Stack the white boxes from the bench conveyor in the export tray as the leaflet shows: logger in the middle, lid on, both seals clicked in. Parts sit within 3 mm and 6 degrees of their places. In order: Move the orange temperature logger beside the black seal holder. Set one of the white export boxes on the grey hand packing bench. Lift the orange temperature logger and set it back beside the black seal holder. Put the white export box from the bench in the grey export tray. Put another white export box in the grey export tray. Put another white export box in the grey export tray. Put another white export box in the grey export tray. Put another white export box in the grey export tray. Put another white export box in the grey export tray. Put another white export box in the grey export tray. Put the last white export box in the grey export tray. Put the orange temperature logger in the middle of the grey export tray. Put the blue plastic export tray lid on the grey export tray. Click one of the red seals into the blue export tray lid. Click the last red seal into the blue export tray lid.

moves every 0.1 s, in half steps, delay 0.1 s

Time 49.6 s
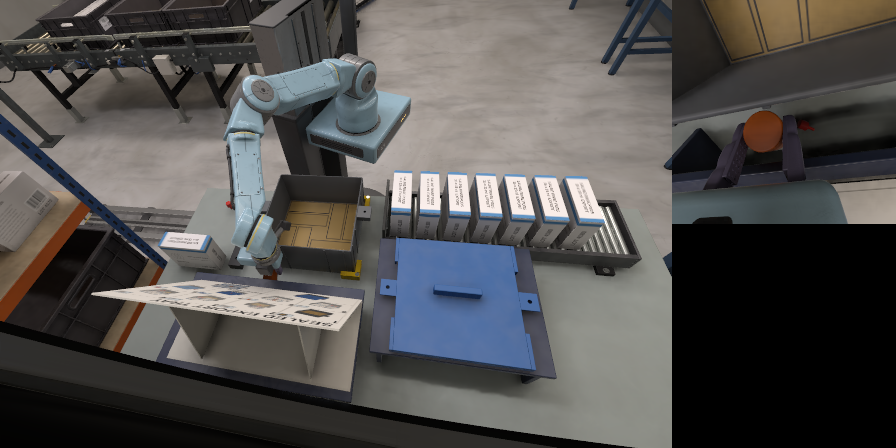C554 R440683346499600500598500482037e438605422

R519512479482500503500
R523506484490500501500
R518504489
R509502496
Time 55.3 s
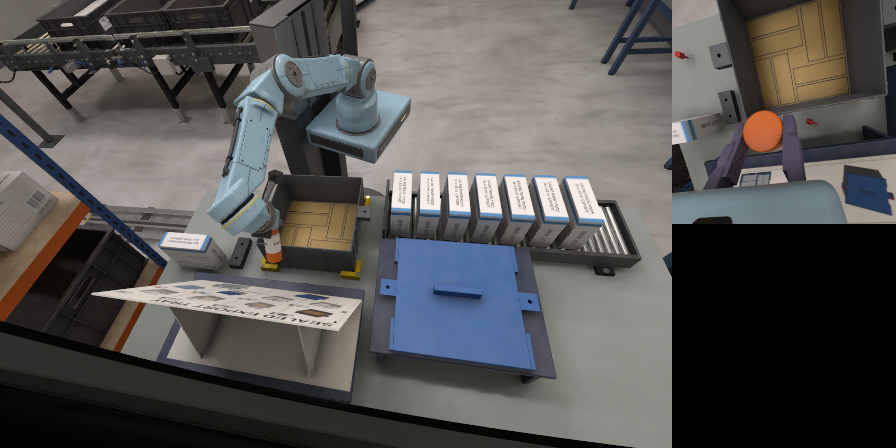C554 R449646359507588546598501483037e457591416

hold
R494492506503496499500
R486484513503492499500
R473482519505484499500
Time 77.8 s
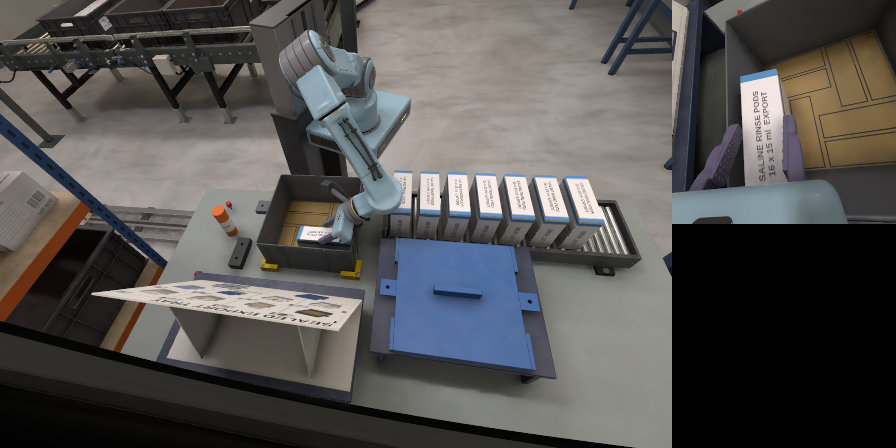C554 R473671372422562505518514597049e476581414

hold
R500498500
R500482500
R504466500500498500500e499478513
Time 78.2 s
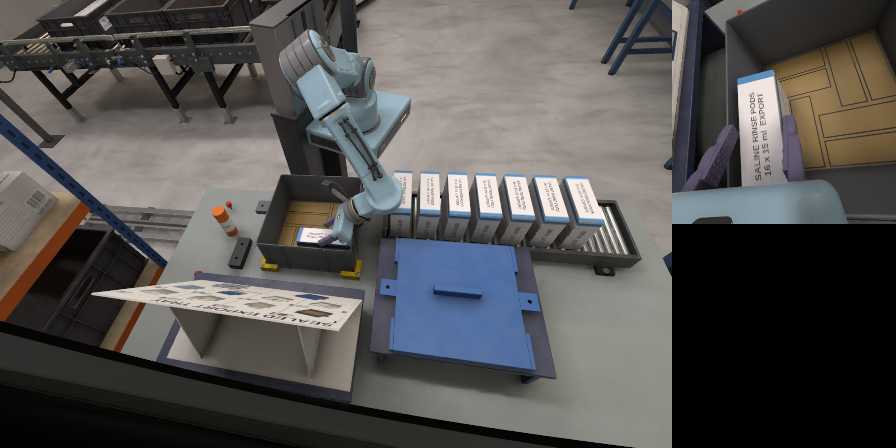C554 R473671372422562505518514597054e476581414

R525462501500492500500e510474515
R550466501503484499500e525474512
R580468502503476499500e543474509
R596470502502472501500e553476508
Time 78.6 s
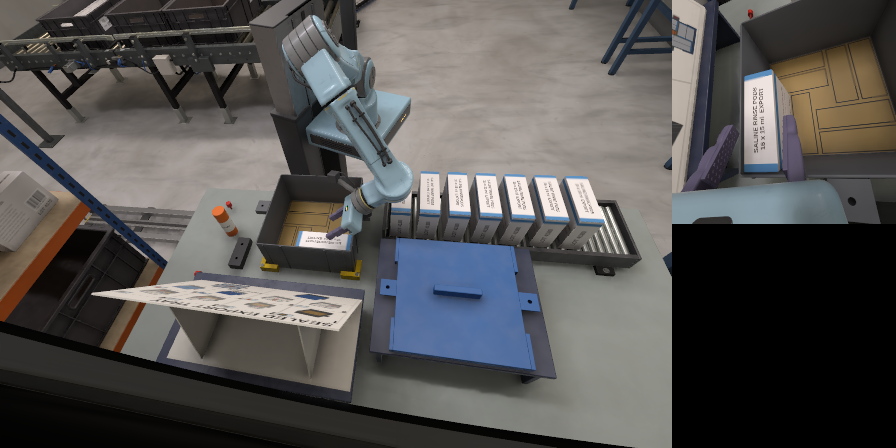C554 R480662372422563499509513599054e479576417

R605472503502468501500e559480506
R606476504504468500500e557484505
R607476502504468500500e560486505
R610480501502468501500e561490503
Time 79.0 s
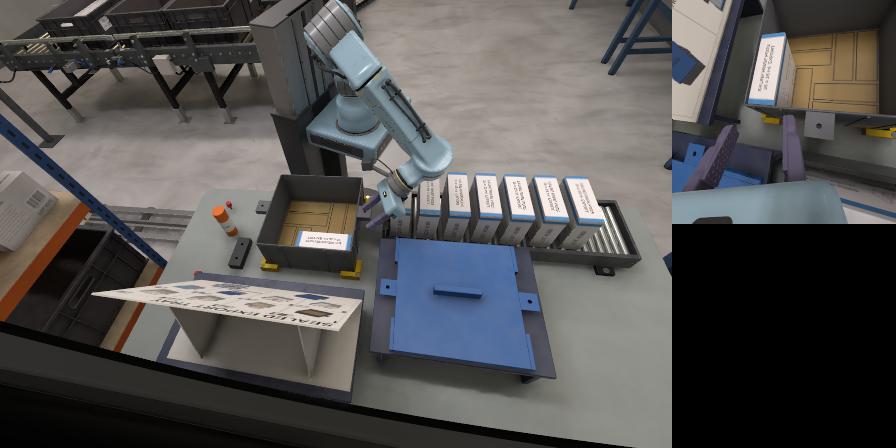C554 R503657373424562482486511598054e491572419

R612486502502466501500e562496501
R609494503503466502500e562502501
R610498501503468502500e563508499
R614500503502468501500e564510498
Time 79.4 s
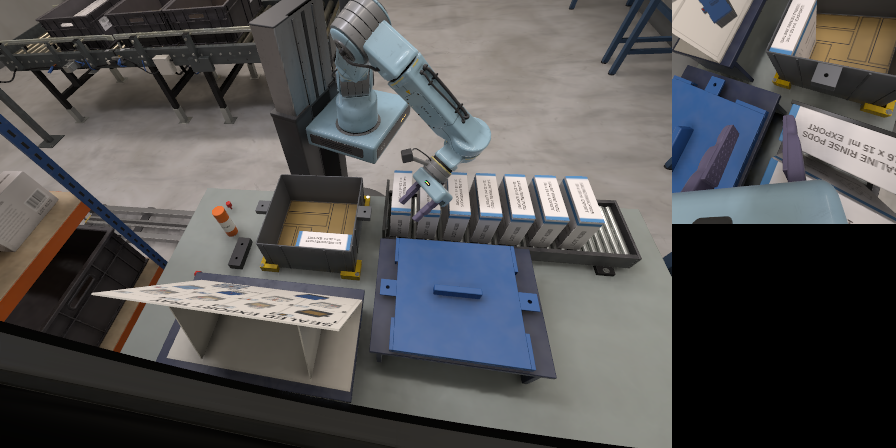C554 R525654374429562466464509593054e505570419

R611500504502468501500e563510499
R614500503502466501500e563512502
R615500502503466502500e564514505
R614500503503466502500e563516507
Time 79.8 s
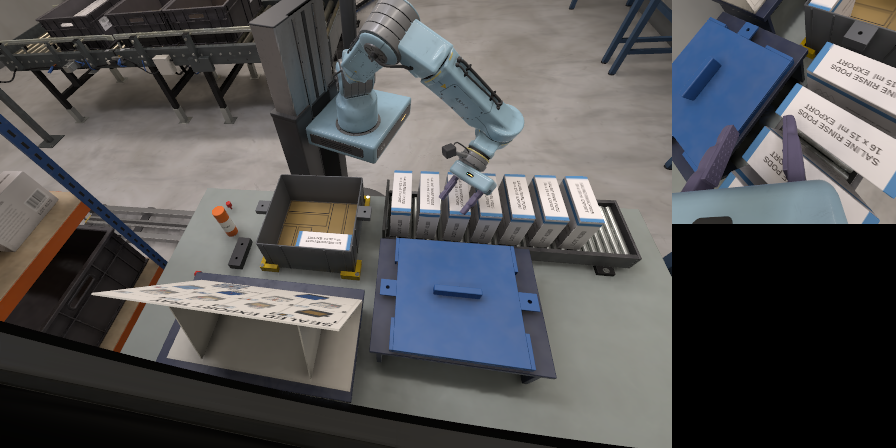C554 R553654375440562449440507579054e519573419

R615500504502466501500e562518508
R615500504502466501500e559518509
R614500503501466503500e559520509
R613500505501466503500e557522510
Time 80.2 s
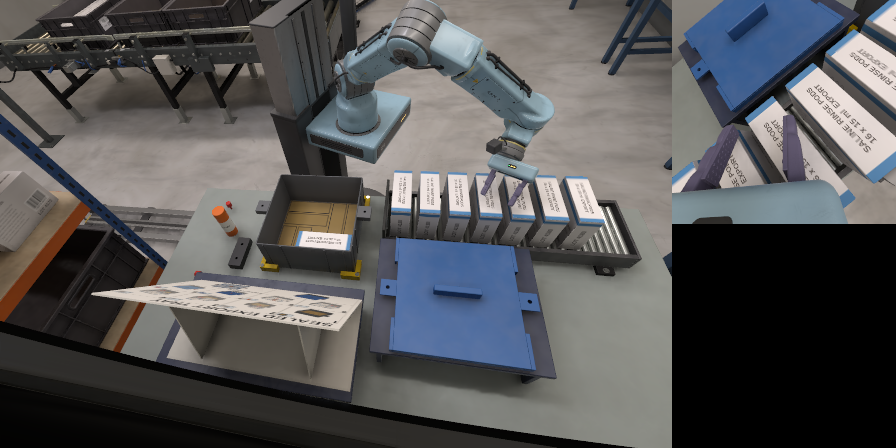C554 R578654376454562437421504561054e533577421

R613500505501466503500e556524511
R614500503502466501500e556528511
R614500503502466501500e553530512
R605500506501470503500e550530513
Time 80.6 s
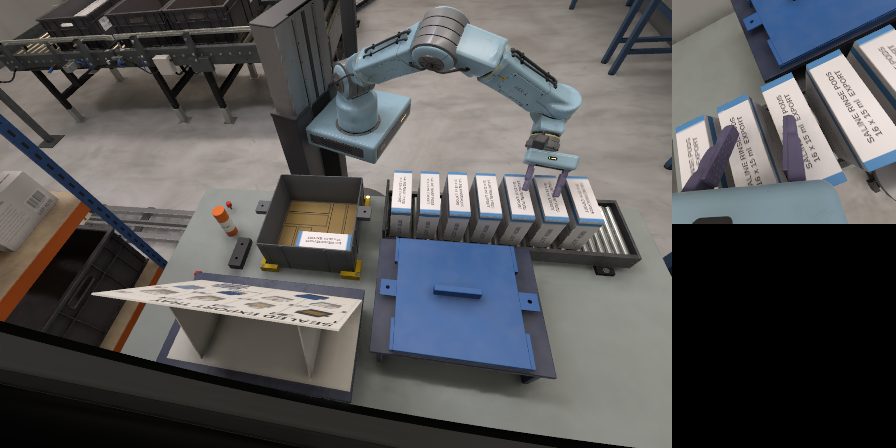C554 R603654377470562428408502540054e546582424

R590500504499474502500
R572500503499478502500
R555500502500482500500
R540500502500488500500
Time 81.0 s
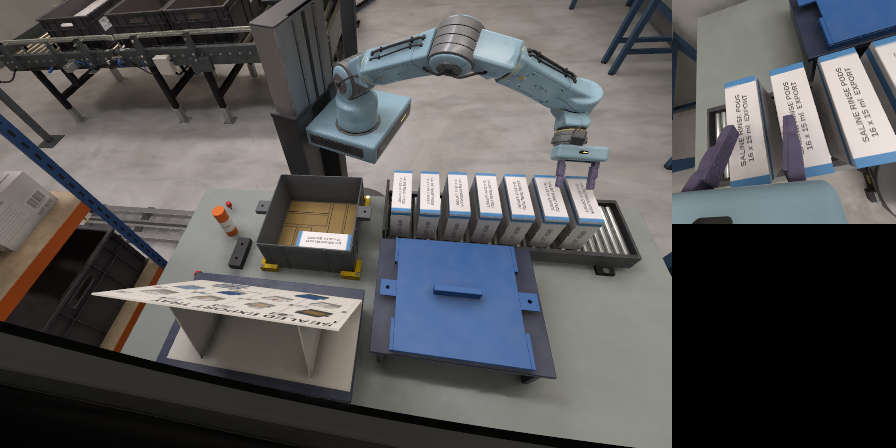C554 R622654378483562423402500522054e556588426

R523500500500492500500
R516502500
R507500500500498500500
R500500500
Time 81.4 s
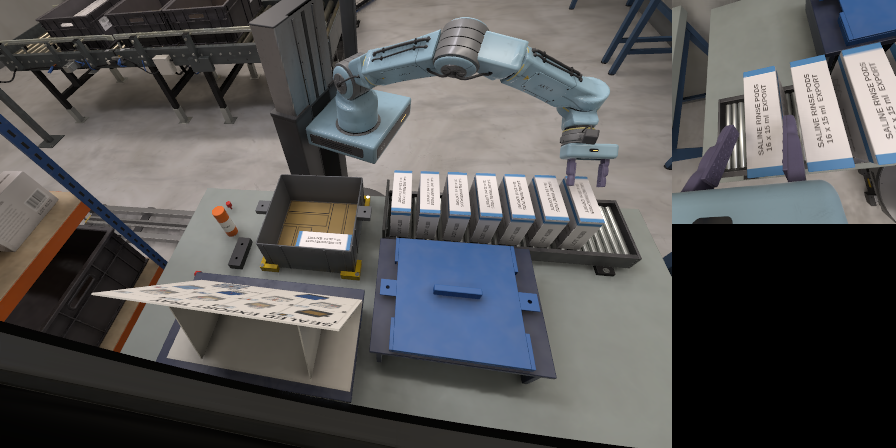C554 R627654378487562422401500517054e559590428

hold
hold
R501508491500500500507
R500516484
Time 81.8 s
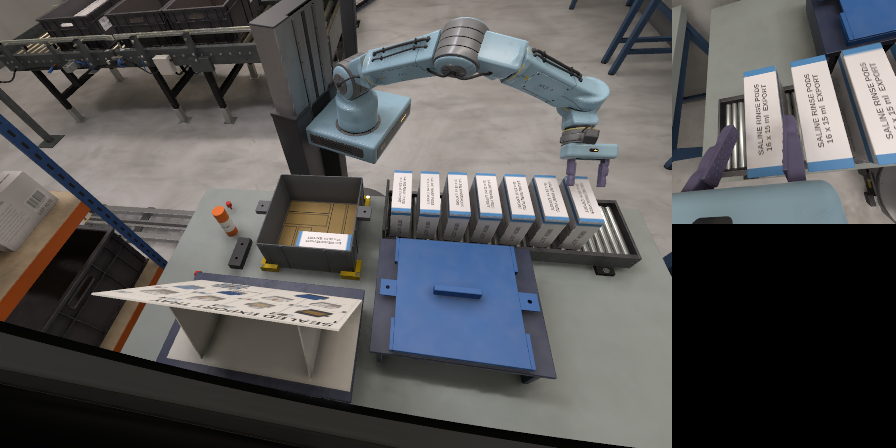C554 R627654378487562422401500517054e559590428

R500522477500502500500
R500520477e501524487
R500516484
R502510489
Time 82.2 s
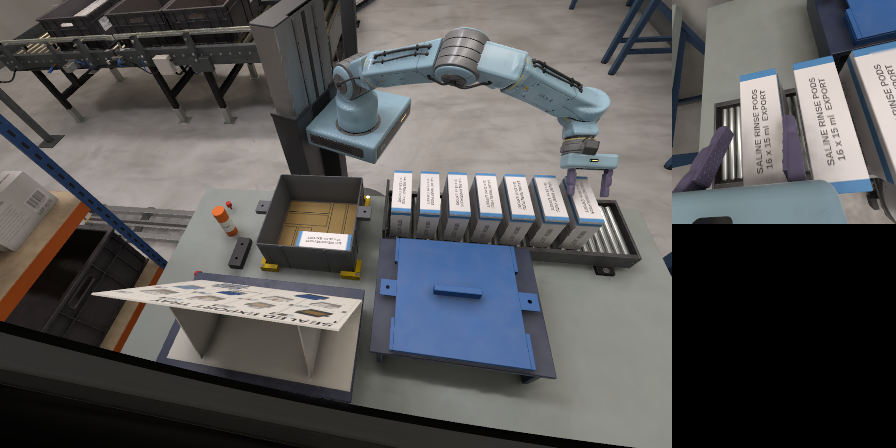C554 R627658373486562423402500518061e560594426

R502504497
hold
hold
R500500500
R500500500500500500460
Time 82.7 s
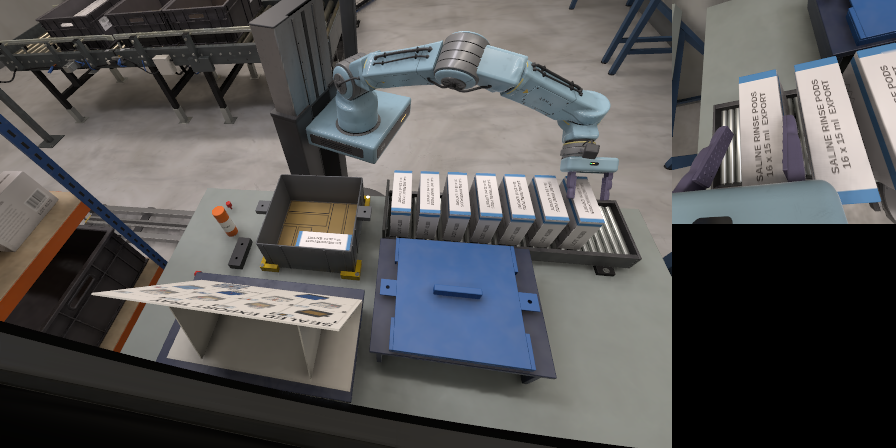C554 R627659373486561422402500517061e560596425

R500500500500500500460
R500500500500500500460
R500500500500500500460
R500500500500500500490
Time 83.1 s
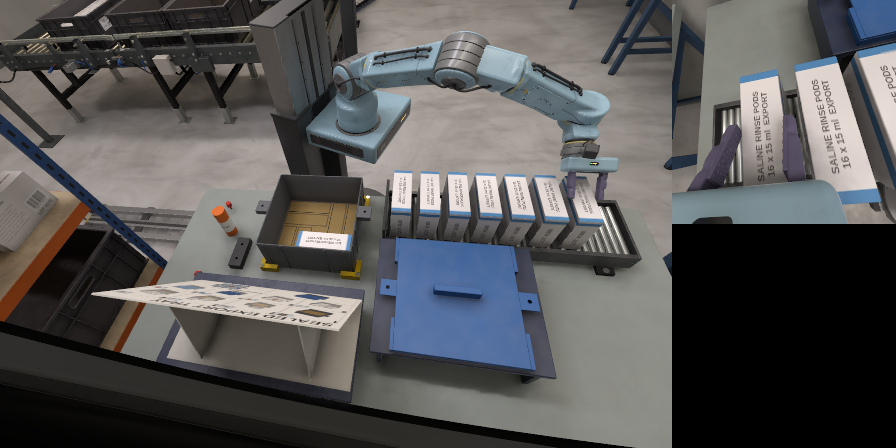C554 R627659373486561422402500517049e560596425

R500500500500500500490
R500498500500500500490
R500484500
R500464500
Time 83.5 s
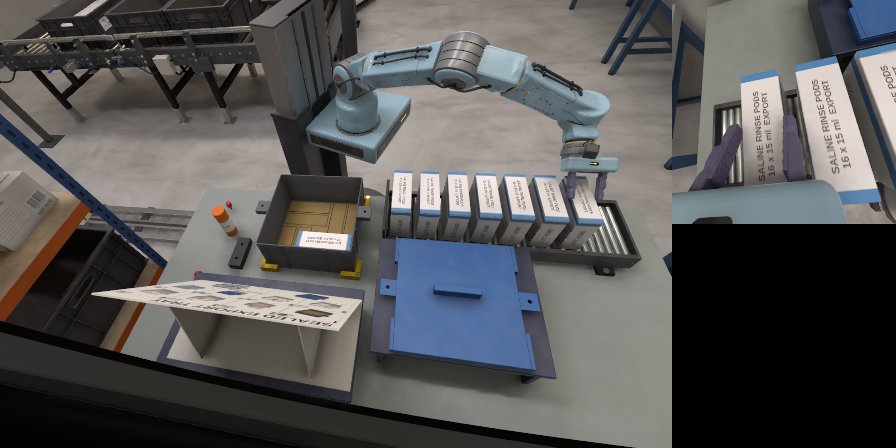C554 R627659373486561422402500517048e560596425

R498438499
R496420500e484460512
R490404501498504499500e480454514
R483398502498506499500e479450520
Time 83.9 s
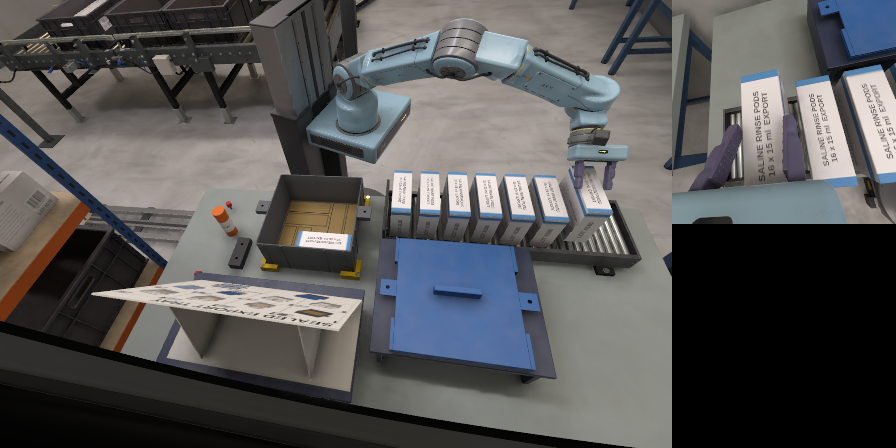C554 R626647372486562422402500517048e558589427

R476408502500508500500
R463428500500510500500
R438456499498518499500
R411480502498526499500
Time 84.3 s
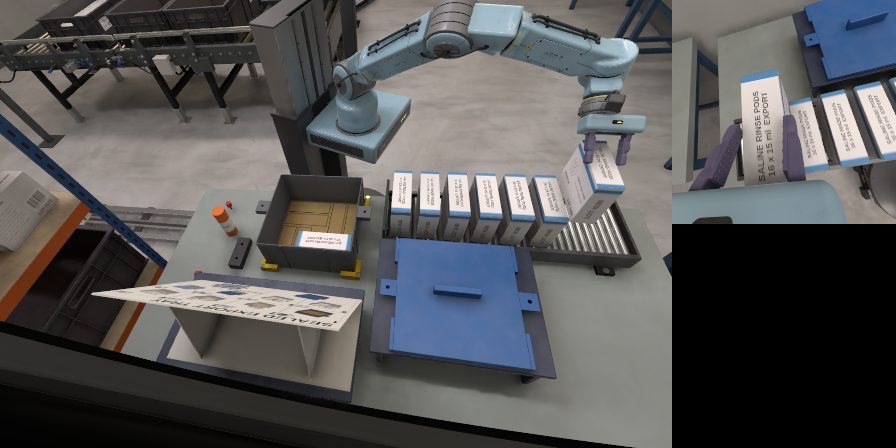C554 R621628373482562423403500523048e553579431

R395494506500530500500e446462497
R388498507500532500500e443464495
R383498506500534500500e443464499
R383498506500534500500e445466503
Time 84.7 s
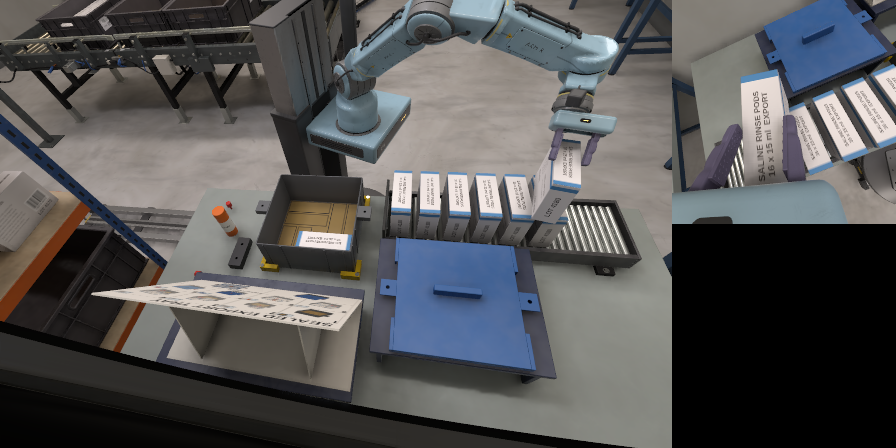C554 R600626374466562429410500543048e542570431

R388500507500534500500e447470504
R385500507500534500500e446472506
R384500509500534500500e444474505
R387498508500534500500e446476506
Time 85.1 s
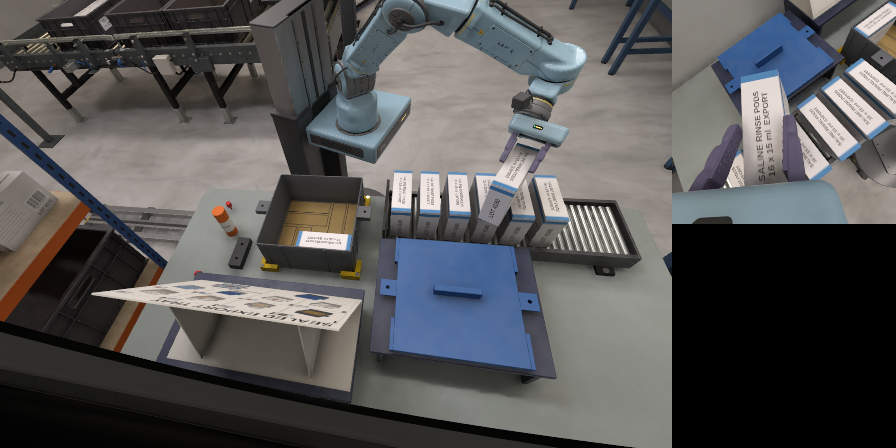C554 R574626375450562440423500564048e529563432

R389498508500534500500e447478508
R387500508498534499500e447480508
R387500508498534499500e448480509
R386498510500534500500e447482511
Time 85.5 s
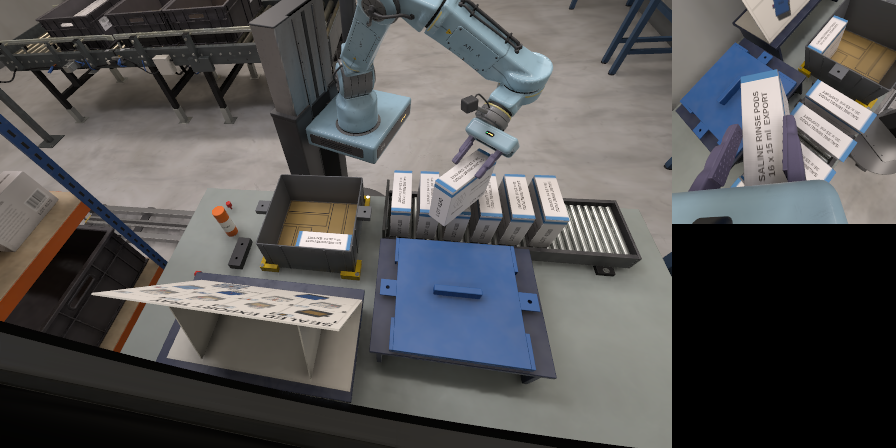C554 R550626376436562454442500581048e517558434

R388498509500534500500e450484510
R389498508499532502500e452486511
R387500508500534500500e452488511
R387500508500534500500e452490511
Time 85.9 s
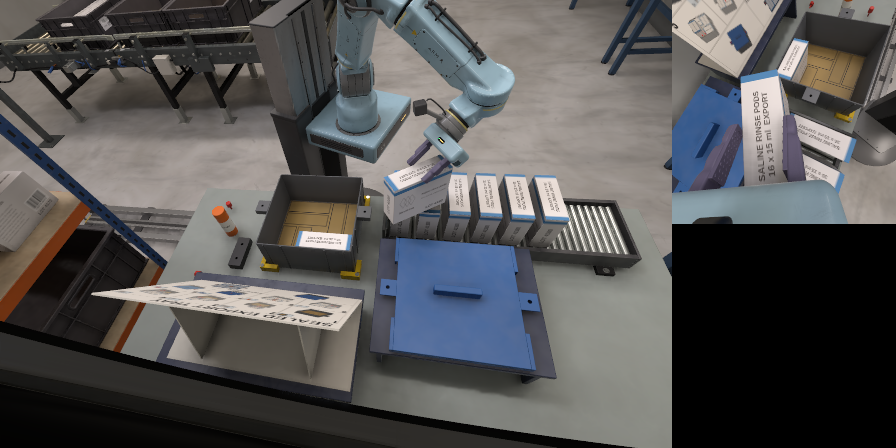C554 R528625378428562469461500592048e506555436

R388500509500534500500e454492512
R391502509499532502500e456496509
R395516511499532502500e456504500
R402528510500530500500e457510491
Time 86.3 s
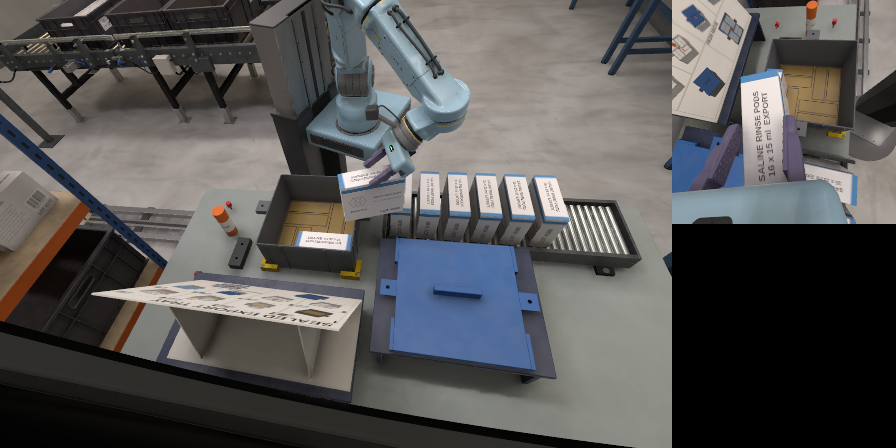C554 R504626379422562489485500599048e496553438

R415536506500526500500e460514486
R430534506500520500500e465516484
R447526504500516500500
R461520503498512499500
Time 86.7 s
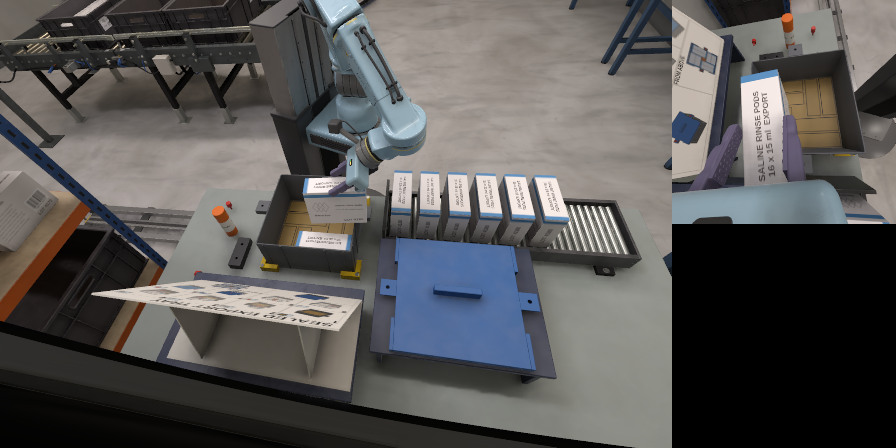C554 R481633381421562507508500600048e487556436

R473514503497508501500
R480510502499506502500
R487506502
R491504499500502500500
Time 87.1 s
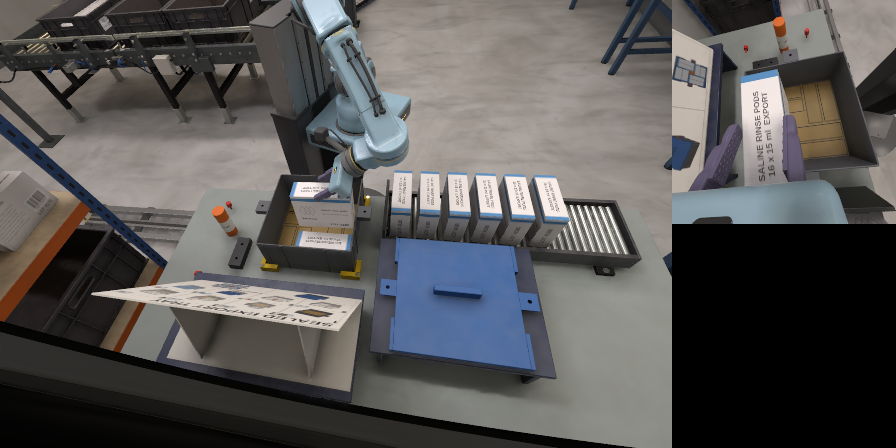C554 R474637382422562512515500599048e484558434

hold
hold
hold
R502502501500502500500
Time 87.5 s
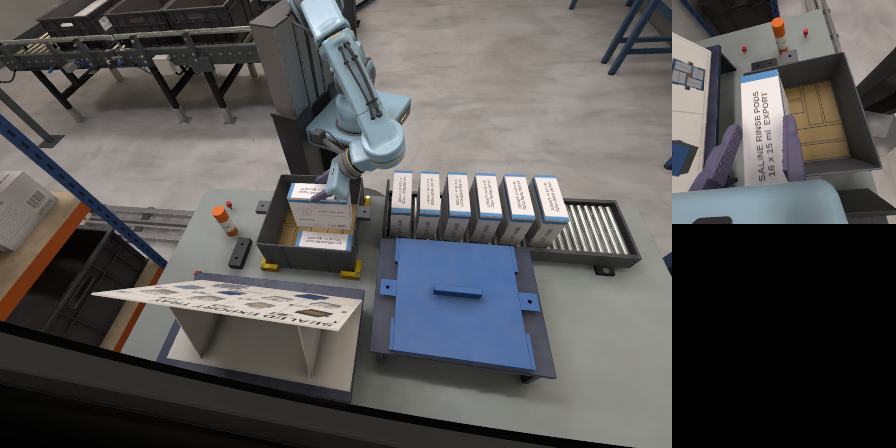C554 R473638382422562513516500599048e483558434

R501508503501502498500
R501520503498502499500
R501532505495500501500
R502552508492500502500e485522478
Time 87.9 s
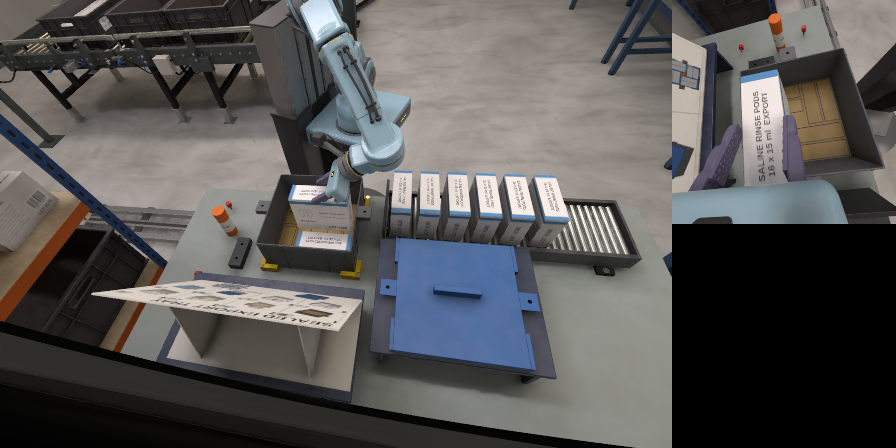C554 R473641382423562513518501598048e482559433

R503568511490500501500e480530470
R503578511487500502500e483538465
R506582510487500502500
R505574507490500501500
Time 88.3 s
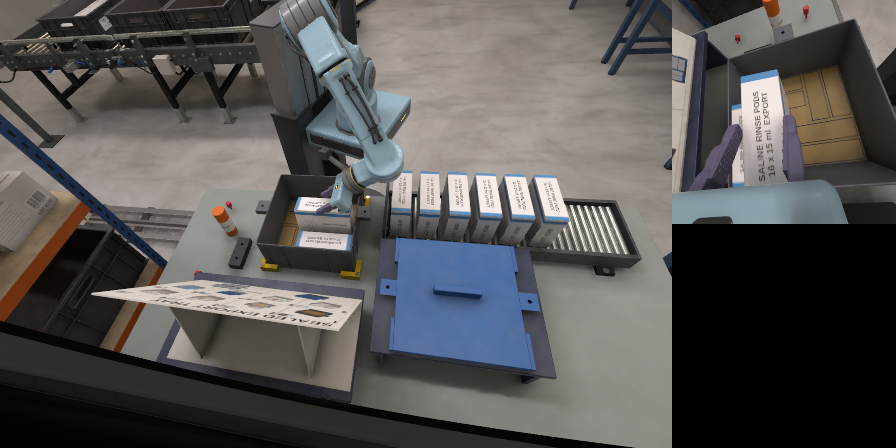C554 R474656384422562508517509598048e479566427

R504560505493500500500
R503542502495500501500
R503528499
R503518499
